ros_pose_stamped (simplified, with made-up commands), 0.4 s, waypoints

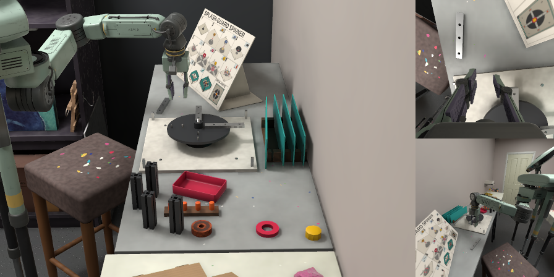R 724 41 94, 8 11 -99, 81 -59 0, 34. Base. Camera -108 -1630 908, 43 77 -47, 87 -50 -2
pose: {position: {x: 0.7239, y: 0.0407, z: 0.0935}, orientation: {x: -0.889, y: -0.453, z: -0.061, w: 0.031}}
gripper: {position: 0.0345}
base: {forward: 0.0000, left: 0.0000, turn_left: 0.000}

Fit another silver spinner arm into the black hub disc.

pose: {position: {x: 0.7291, y: 0.1552, z: 0.0639}, orientation: {x: -0.910, y: -0.414, z: -0.007, w: 0.006}}
base: {forward: 0.0000, left: -0.0002, turn_left: 0.000}
